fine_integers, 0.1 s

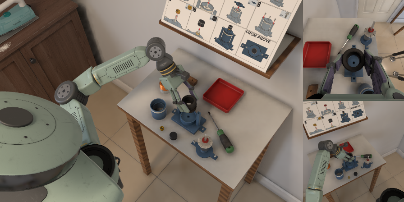R 664 1 130, 0 -59 -81, -100 0 0, 57. Base. Camera 140 -396 1064, 38 45 -81, 66 -74 -10
66415,129,13039,18601,-18558,6130,5721,0,0,0

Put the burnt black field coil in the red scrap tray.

67912,-285,15139,19909,-17364,6643,4775,8,22,-1
